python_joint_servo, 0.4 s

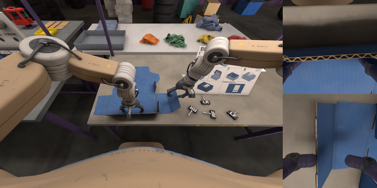R joints 96 33 -107 95 -65 8 61, 408 -206 67, -1 20 -98, -3 98 20, 37, tips 0 -25 128, 0 28 130. L joints 91 -2 -111 94 -69 -6 96, 339 51 18, 7 -1 -100, -1 100 -1, 87, tips 0 52 146, 0 -51 147. Torso joints 494. Base. Head 0 55. Camera 92 -3 552, 57 0 -82, 0 -100 0
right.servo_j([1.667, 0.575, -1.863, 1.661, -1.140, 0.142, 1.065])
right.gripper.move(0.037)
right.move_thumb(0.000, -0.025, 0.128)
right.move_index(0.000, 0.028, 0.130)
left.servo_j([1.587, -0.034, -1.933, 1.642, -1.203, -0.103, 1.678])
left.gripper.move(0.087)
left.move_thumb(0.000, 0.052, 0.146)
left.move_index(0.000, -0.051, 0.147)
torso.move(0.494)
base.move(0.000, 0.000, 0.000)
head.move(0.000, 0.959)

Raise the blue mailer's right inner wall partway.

right.servo_j([1.676, 0.726, -1.880, 1.676, -1.051, 0.229, 0.944])
right.gripper.move(0.039)
right.move_thumb(0.000, -0.028, 0.130)
left.servo_j([1.578, -0.038, -1.940, 1.636, -1.195, -0.111, 1.672])
left.gripper.move(0.073)
left.move_thumb(0.000, 0.043, 0.147)
left.move_index(0.000, -0.045, 0.147)
torso.move(0.490)
